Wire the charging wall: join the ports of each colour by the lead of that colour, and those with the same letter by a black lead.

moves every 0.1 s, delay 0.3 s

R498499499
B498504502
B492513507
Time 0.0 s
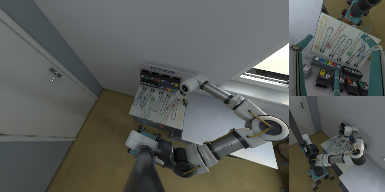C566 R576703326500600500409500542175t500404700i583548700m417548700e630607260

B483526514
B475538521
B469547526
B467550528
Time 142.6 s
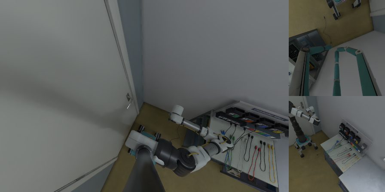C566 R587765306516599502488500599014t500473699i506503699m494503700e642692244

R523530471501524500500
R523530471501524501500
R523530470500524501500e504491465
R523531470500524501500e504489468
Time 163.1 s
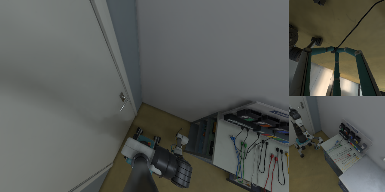C566 R603875218469583453584500446004t500483697i502503698m496502700e577747212

R499472499499500500500e500472507
R499473498e500473506
R499473499e500474505
R499473499e500474504
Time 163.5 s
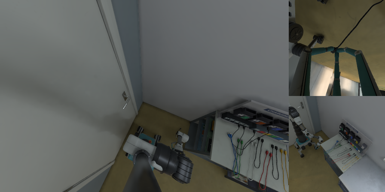C565 R605876223469583453584500446004t500483697i502503698m496502700e579748218

R498474499e500474505
R498474498e500473506
R499473499e500473507
R499473499e500472507
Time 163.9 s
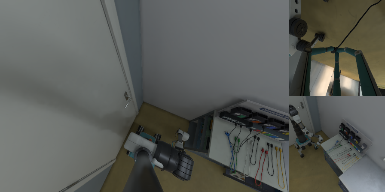C565 R607875228469582452584500446004t500483697i502503698m496502700e581747224

R499475499e502472511
R499478499e504470517
R499482499e504475516
R499486500e503483512
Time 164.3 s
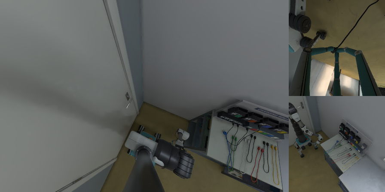C565 R608876230469582452584500446004t500483697i502503698m496502700e582747228

R499491499e501491506
Re500497503
hold
hold
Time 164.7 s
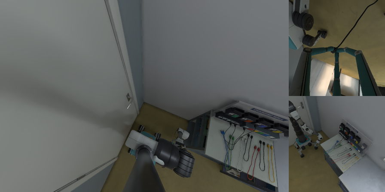C566 R609878231469582452584500446004t500483697i502503698m496502700e583746234

hold
hold
hold
hold
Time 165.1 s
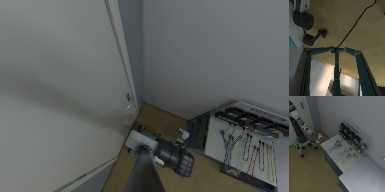C566 R609878231469582452584500446004t500483697i502503698m496502700e583747234

hold
hold
hold
hold
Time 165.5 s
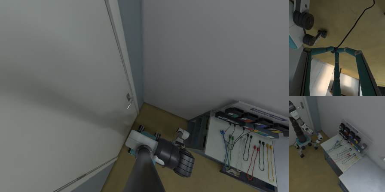C565 R609878231469582452584500446004t500483697i502503698m496502700e582747234

hold
hold
hold
hold
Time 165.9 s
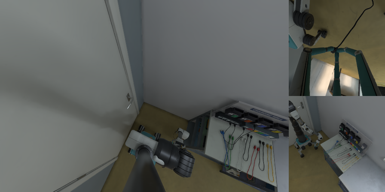C565 R609878231469582452584500446004t500483697i502503698m496502700e582747234

hold
hold
hold
hold
